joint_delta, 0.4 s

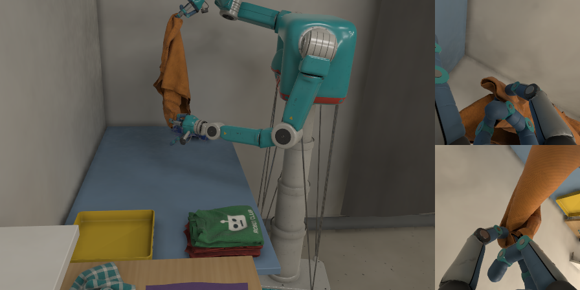R joints 93 36 -50 97 59 -90 -26, 545 -33 662, 71 22 -67, -23 97 7, 4, tips 0 -8 123, -17 0 79, 0 9 123, -98 0 106. L joints 8 2 -22 80 -9 5 -88, 548 78 258, 90 -43 1, 41 88 22, 0, tips 0 4 121, 99 0 106, 0 -9 123, 17 0 79. Torso joints 673. Base. Camera 262 1585 786, 6 -92 -38, -100 -8 4

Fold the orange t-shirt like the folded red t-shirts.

R460538525543520518498496t500507496i500500501m500491496r500500500 L494627447638496366504499t500495497i499500500m500508496r500500501 B500500500
